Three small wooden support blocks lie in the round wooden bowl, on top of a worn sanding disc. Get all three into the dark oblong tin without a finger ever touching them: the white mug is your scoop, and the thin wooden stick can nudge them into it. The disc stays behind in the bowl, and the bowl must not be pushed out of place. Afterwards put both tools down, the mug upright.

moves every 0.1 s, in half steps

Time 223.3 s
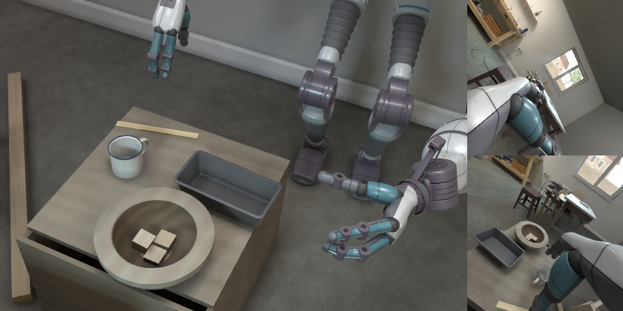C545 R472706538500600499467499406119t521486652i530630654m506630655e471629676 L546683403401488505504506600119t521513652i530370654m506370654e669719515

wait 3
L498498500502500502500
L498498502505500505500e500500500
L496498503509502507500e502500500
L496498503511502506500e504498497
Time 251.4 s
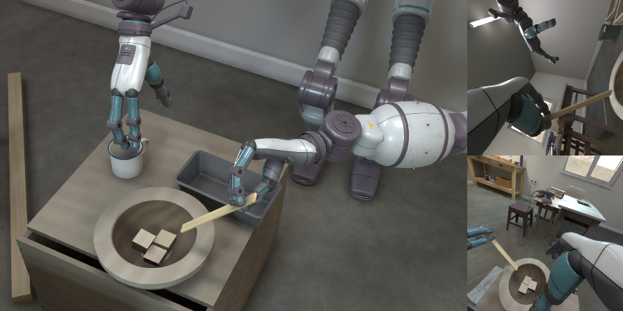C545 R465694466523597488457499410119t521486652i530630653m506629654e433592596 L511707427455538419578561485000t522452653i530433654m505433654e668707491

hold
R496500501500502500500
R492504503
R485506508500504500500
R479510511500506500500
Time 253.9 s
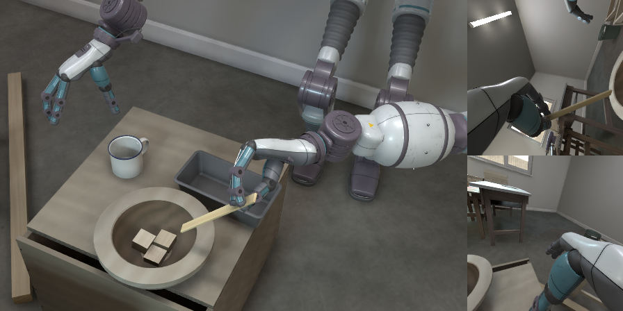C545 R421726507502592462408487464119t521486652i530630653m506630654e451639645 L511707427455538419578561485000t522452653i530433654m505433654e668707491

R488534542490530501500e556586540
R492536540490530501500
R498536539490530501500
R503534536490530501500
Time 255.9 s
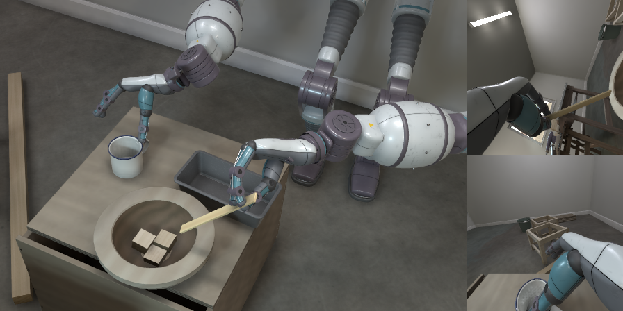C545 R438751525458575449418493557119t521486652i530630653m506630654e519708646 L511707427455538419578561485000t522453653i530433654m505434654e668707491

R533504493492518499500
R531504493494516499500
R528502496494514499500
R526502496494514499500e545522475
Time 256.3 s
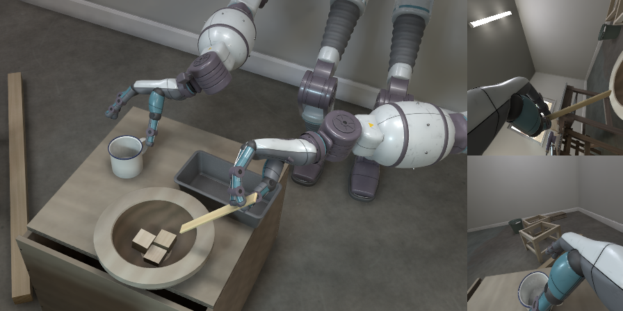C545 R445751523452573451425496566119t521486652i530630653m506630654e528713640 L511707427455538419578561485000t522453653i530433654m505434654e668707491

R523500495496512501500e541518476
R521500495496510501500e533516479
R516500496496508501500e524512482
R514502496498506498500e520510487
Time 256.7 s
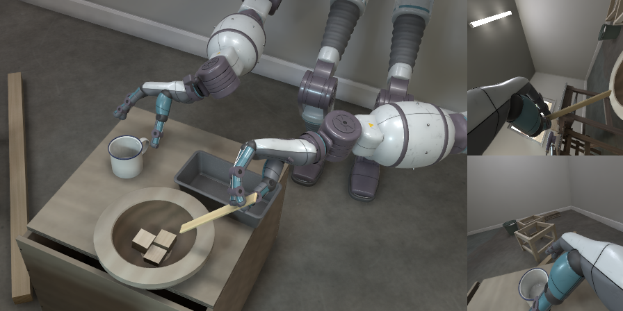C545 R449751523448571452431499572119t521486652i530630653m506630654e535717636 L511707427455538419578561485000t522453653i530433654m505434654e668707491

R510500497498504498500
R508500499
R502500500500502500500
R500500500
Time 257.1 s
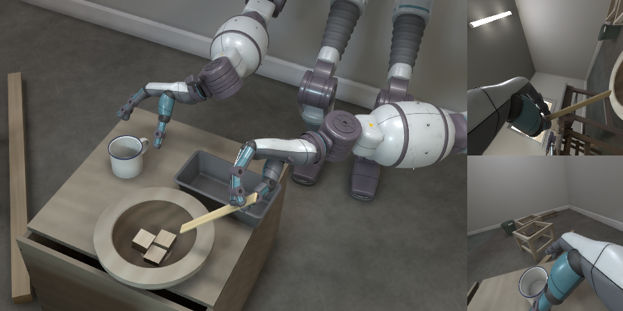C545 R451751522448571453433500574119t521486652i530630653m506630654e537717635 L511707427455538419578561485000t522453653i530433654m505434654e668707491

hold
hold
hold
R497508496t500508501i500497501m500496500
R493520493t500512501i500493501m500492500
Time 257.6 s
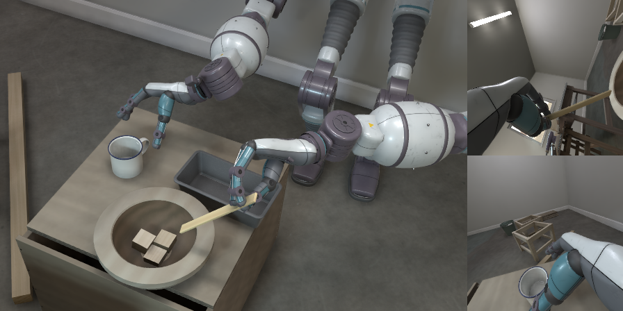C545 R451752522447571453433500574119t521488652i530629654m506629654e538718634 L511707427455538419578561485000t522453653i530433654m505434654e668707491

R486538488t500513501i500490501m500490500
R479550483t500506500i500490500m500490500e489506479
R474562477t500504500i500496499m500494500e484508474
R472564476i500496500m500495500e483508470
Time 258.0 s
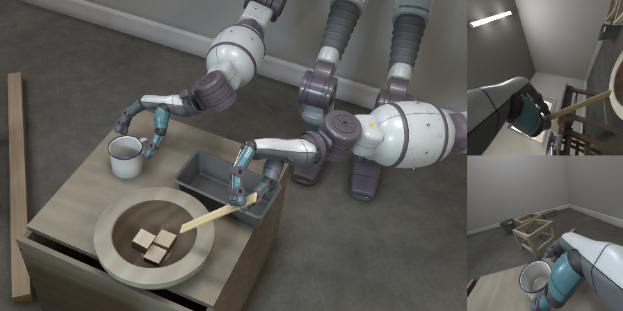C545 R447761519447571453433500574096t521501653i530617655m506617654e536719630 L511707427455538419578561485000t522453653i530433654m505434654e668707491

R474556477t500504500i500499500m500499500e487508470
R479540483t500501500i500498500m500498500e488506475
R486526488
R491514491t500499500i500499500
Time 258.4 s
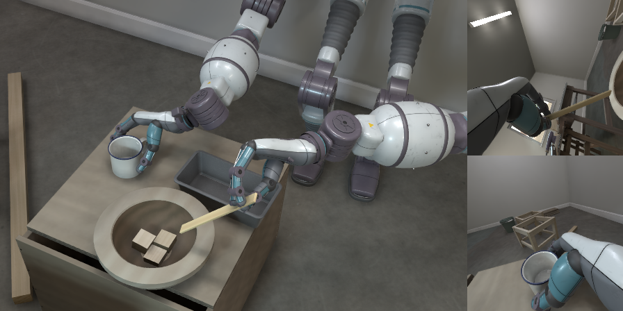C545 R443770515447571453433500574092t521503653i530615654m506615654e533720625 L511707427455538419578561485000t522453653i530433654m505434654e668707491

hold
R498502498
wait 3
Rt500504500i500496500m500496500
Rt500506500i500495500m500495500
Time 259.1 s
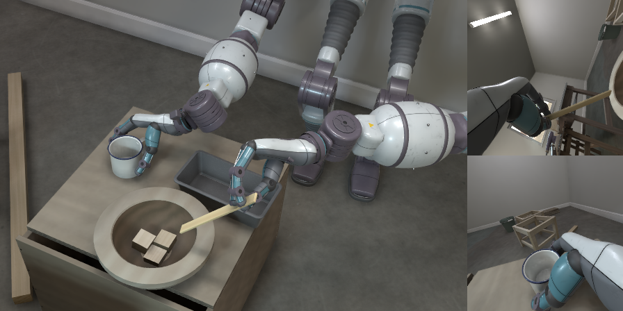C545 R442771514448571453433500574090t521503653i530613655m506613654e533721624 L511707427455538419578561485000t522453653i530433654m505434654e668707491

Ri500495500m500495500
Rt500505500i500494500m500495500
Rt500505500i500494500m500495500
Rt500505500i500495500m500495500
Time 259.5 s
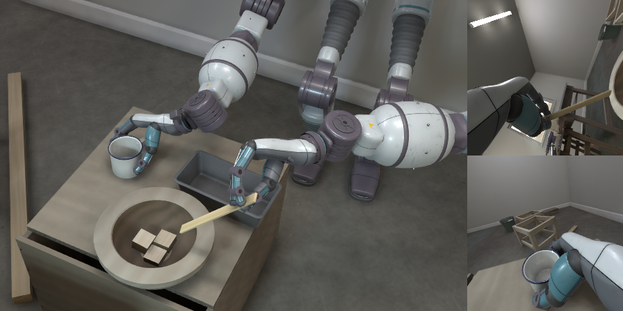C545 R442771514448571453433500574077t522509653i530606654m506607654e533721624 L511707427455538419578561485000t522453653i530433654m505434654e668707491

Ri500497500m500499500
Rt500516500i500491500m500496500
Rt501526498i500484499m500493499
Rt501528497i499482499m500491499
Rt502529497i499480499m500489499
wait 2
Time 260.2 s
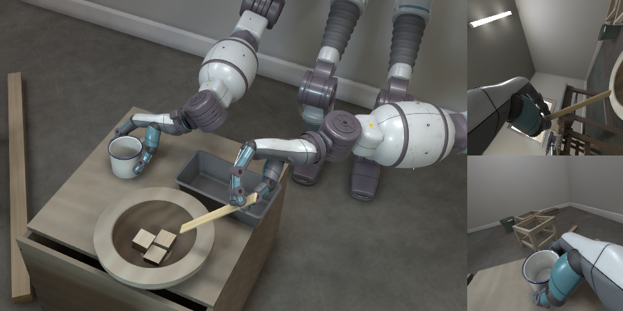C545 R442771514448571453433500574074t521511653i530605655m506606654e533721624 L511707427455538419578561485000t522453653i530433654m505434654e668707491

R500488500i500481498
R500472500
R500450500e495496509
R500438502e493496509
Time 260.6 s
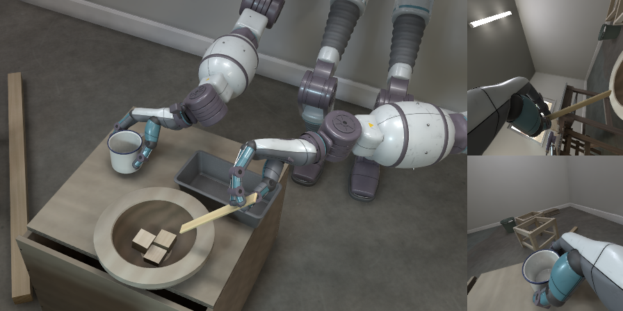C545 R442764514447571453433500574074t521511653i530605655m506606655e533720625 L511707427455538419578561485000t522453653i530433654m505434654e668707491

R500442502e493496507
R500460500498500500500e497498505
R500480500e498498502
R500492500
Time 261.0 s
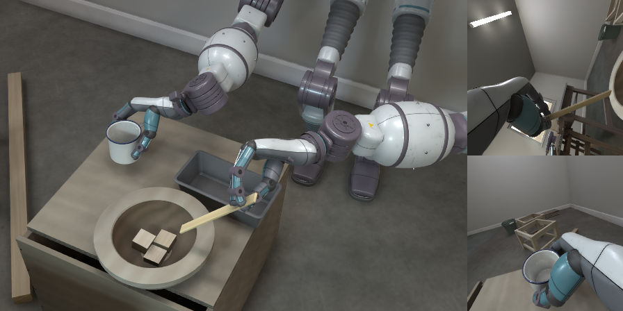C545 R442757514448570452433501574074t521511653i530605655m506606655e532720626 L511707427455538419578561485000t522453653i530433654m505434654e668707491

hold
hold
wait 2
R500500500502498500500
R502500500504496497500
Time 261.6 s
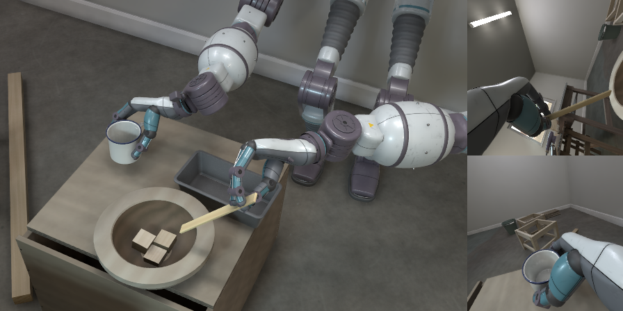C545 R442757514448571452433500574074t521511653i530605655m506606655e532720626 L511707427455538419578561485000t522453653i530433654m505434654e668707491

R502502500505490495500e501498506
R504502497507486493500e505498509
R506504497509482491500e504498512
R506502497511480490500e500496514
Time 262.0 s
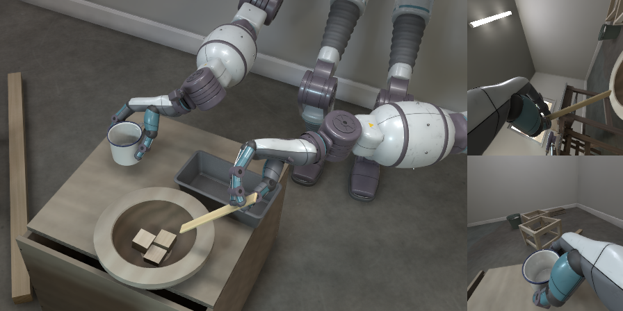C545 R443758514455575452427500568074t521511653i530605655m506606655e532719627 L511707427455538419578561485000t522453653i530433654m505434654e668707491

R506504499513476490500e500496514
R506502499514472488500e498494514
R506504501518470487500e494494513
R508502499520468487500e489494510
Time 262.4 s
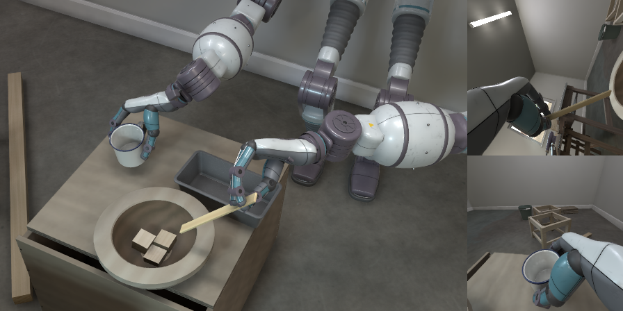C545 R445760514472584454414500551074t521511653i530605655m506606655e532718630 L511707427455538419578561485000t522453653i530433654m505434654e668707491

R508504501525466488500e487496506 Lt500480492
R508502501527464488500e484496502
R507502503531462489500e482496499
R507500503533462489500e479496495
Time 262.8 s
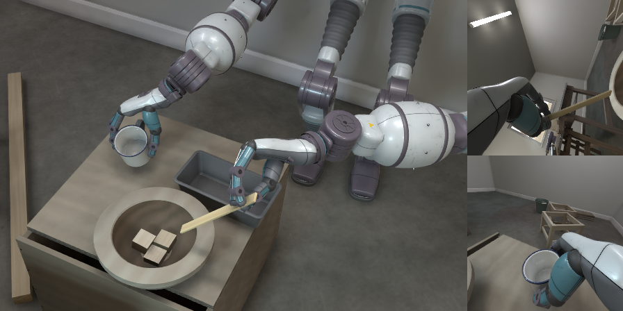C545 R447761514488593464405499531074t521511653i530605655m506606655e529717631 L511707427455538419578561485000t521453653i530433654m505433654e668707491

R507502505535460491500e478498491
R507502505538456494500e478500489
R507502507540454496500e476500487
R507500507542454500500e476498485
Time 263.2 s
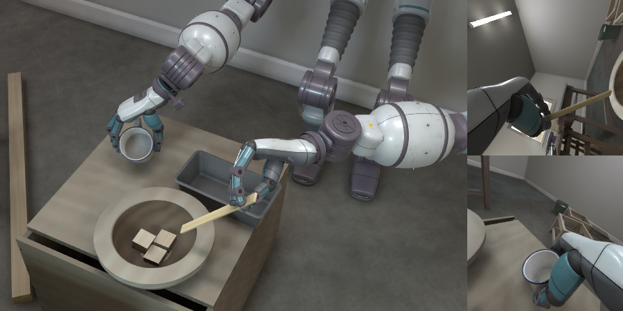C545 R449762517500600491400500498074t521511653i530605655m506606655e524717629 L511707427455538419578561485000t521453653i530433654m505433654e668707491

R505498507543452504500e478498485
R503498510544450508500e482498488
R504498512544450510500e485498494
R502494512542450514500e490498499
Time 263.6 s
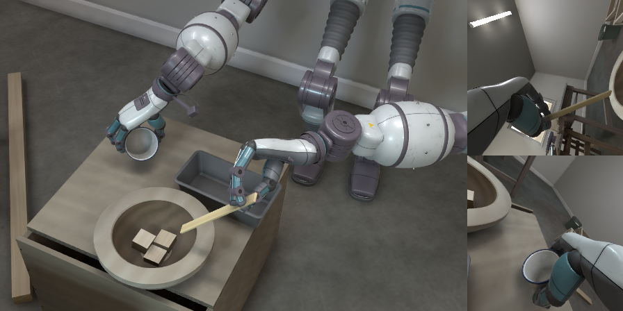C545 R450761520494598517405500469074t522511653i530605655m506606655e520717627 L511707427455538419578561485000t521453653i530433654m505433654e668707491

R501494510539452517500e495498505
R501494510535452519500e502496514
R499492510531454522500e507494521
R499492510528456522500e512494527
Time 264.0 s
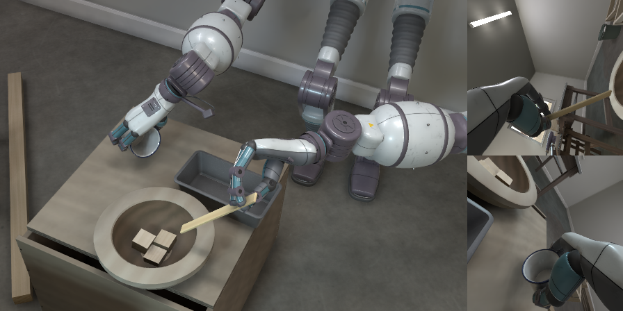C545 R449760523469588537423500436074t522511653i530605655m506606655e520716629 L511707427455538419578561485000t521453653i530433654m505433654e668707491

R497490510523458521500e517494530
R497490508517462520500e519494532
R497492508513468518500e519494530
R497492507510474515500e518494526
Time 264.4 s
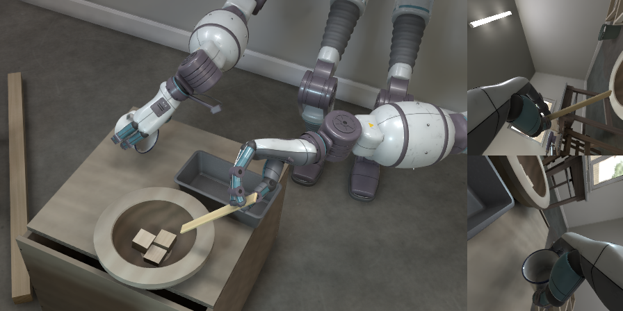C545 R447757524449578537441500419074t522511653i530605655m506606655e523715635 L511707427455538419578561485000t521453653i530433654m505433654e668707491

R497492505508480511500e515494518
R498494502505486507500e510496513
hold
R500500502500498502500
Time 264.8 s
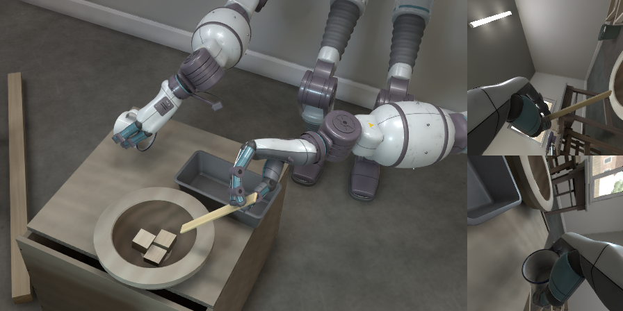C545 R447756525443574535448500415074t522511653i530605655m506606655e526714637 L511707427455538419578561485000t521453653i530433654m505433654e668707491

R498498500 L500500500
hold
hold
R500502500t500529496
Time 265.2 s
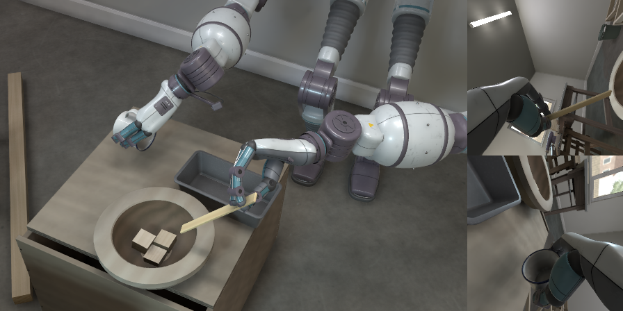C545 R447756525442574535448500415074t522511653i530605655m506606655e526714638 L511707427455538419578561485000t521453653i530433654m505433654e668707491

R500510500
R502520500
R502538500
R502550502500498500500
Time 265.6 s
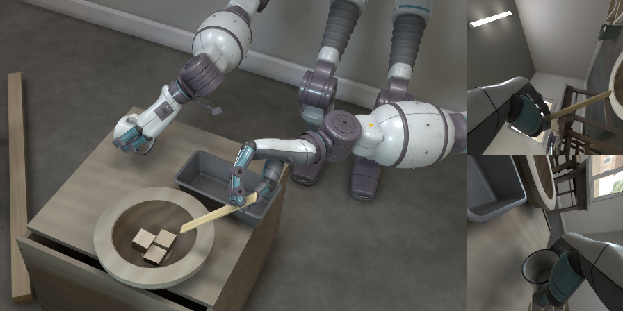C545 R447762525442574535448500415074t521511653i530604655m506606655e527714637 L511707427455538419578561485000t521453653i530433654m505433654e668707491

R500554502
R500546502
R500530500
R502516500500500500500
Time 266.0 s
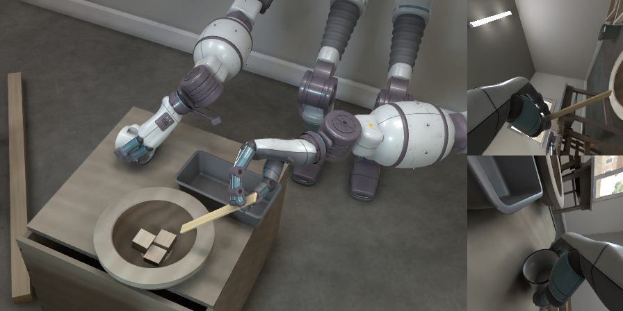C545 R447770525442574535449500414074t521511653i530604655m506606655e529715636 L511707427455538419578561485000t521453653i530433654m505433654e668707491

hold
R502502500
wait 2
Rt503529497
R498500500t501515499i500491499m500495499
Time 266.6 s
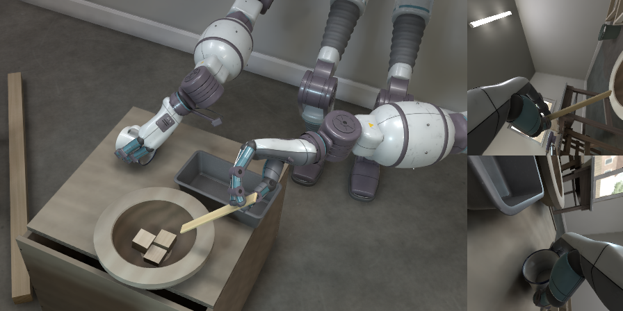C545 R447770525442574535449500414074t521511653i530604655m506606655e529715636 L511707427455538419578561485000t521453653i530433654m505433654e668707491

Rt499500500i500499500m500499500
Rt500499500i500501500m500501500
R498500500
R498500500499500496500t500501500i500501500m500501500
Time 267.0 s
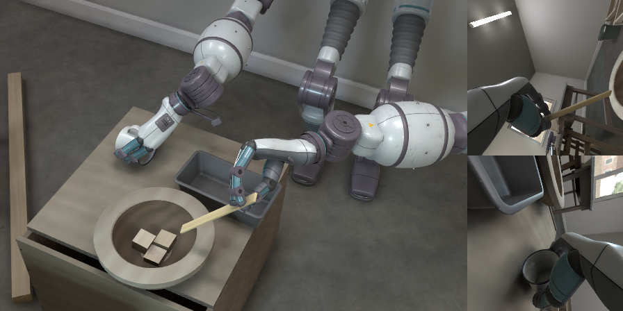C545 R447770525442574535449500414078t521508653i530606655m506607654e529715636 L511707427455538419578561485000t521453653i530433654m505433654e668707491

R498500500494500489500t500499500i500501500m500501500
R496498501489502481500t500496500i500505500m500505500
R496498503486502476500t501494500i500506500m500506500
R495496505483500470500t501496500i500504500m500504500
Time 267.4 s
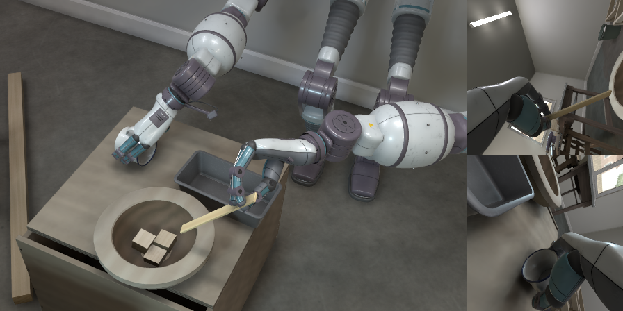C545 R447770525453583529448501415088t521504653i530612655m506612655e526714638 L511707427455538419578561485000t521453653i530433654m505433654e668707491

R495496505481500468500t501499500m500501500
R492496503479500467500m500499500
R494496503479500467500t500501500
R493498505481500466500
